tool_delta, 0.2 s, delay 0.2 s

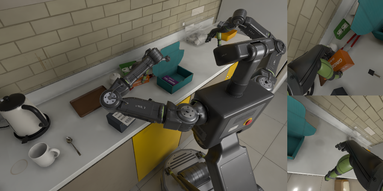R 449 497 995, 0 100 0, -41 0 91, 96, tips 15 -12 123, 21 106 124, 4 106 125, -13 107 122, -28 104 102. L -38 581 756, -24 97 -9, 45 3 -89, 50, tips 15 -12 125, 21 -77 125, 4 -78 125, -12 -78 121, -28 -90 109. Base. Camera 747, -2 69 72, 100 3 0

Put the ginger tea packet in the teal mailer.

R500500500 L568523476508501534485t500488499i500506499m500504499r500502500l500500500 B500500500
